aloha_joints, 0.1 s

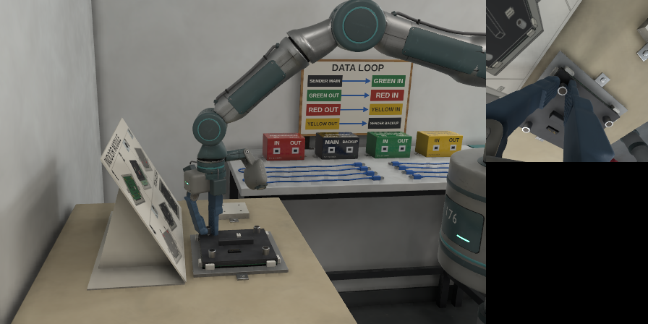R joints 11 67 65 0 48 -123, 715 -134 37, 0 -1 -100, -93 -37 1, 15. Torso joints 258. Base. Camera 822 932 498, -16 -95 -27, -99 16 2
[0.192, 1.164, 1.136, -0.008, 0.841, -2.139, 0.16, 0.258, 0.000, 0.000, 0.000]

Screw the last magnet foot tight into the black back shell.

[0.189, 1.159, 1.150, 0.001, 0.829, -1.653, 0.12, 0.258, 0.000, 0.000, 0.000]
